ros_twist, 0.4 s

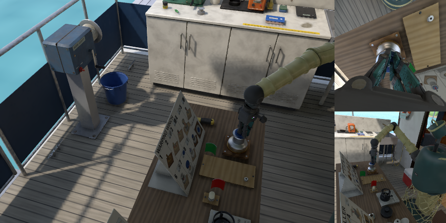R 599 -321 963, 1 1 -100, 58 81 1, 9. Camera 654 686 1960, 24 -70 -68, -95 -32 0

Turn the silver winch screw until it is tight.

twist: {linear: {x: 0.026, y: 0.012, z: 0.000}, angular: {x: -0.01, y: 0.03, z: -2.03}}
gripper: {position: 0.000}
